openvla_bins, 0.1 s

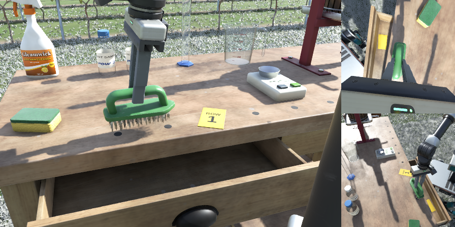R -74 -43 626, -16 85 50, -34 -52 78, 25. Camera 1230, 0 -89 -46

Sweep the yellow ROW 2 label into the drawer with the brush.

141 122 140 128 128 128 1
